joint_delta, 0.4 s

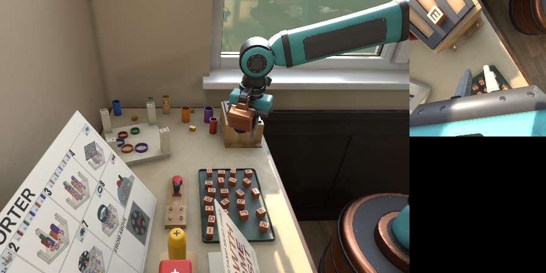R joints 11 6 103 0 71 -74, 689 -119 106, 0 -1 -100, -89 45 0, 27. Camera 871 588 572, -7 -82 -56, -100 6 3

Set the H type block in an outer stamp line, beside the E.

R403512533505454841500
